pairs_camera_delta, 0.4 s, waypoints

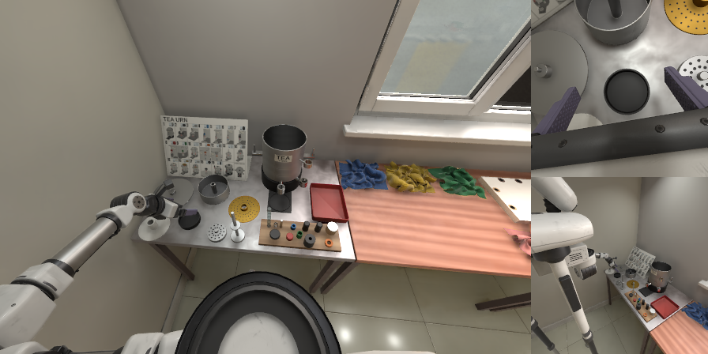R -328 114 750, 25 16 96, 90 32 -29, 110. Base. Camera 746, 0 -67 -74

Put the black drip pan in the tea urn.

position x=+2 y=+37 z=+39 rotation rx=-0.1 ry=-16.9 rz=-18.7 grip=-6 | base forward=+0 left=+0 turn_left=+0.0
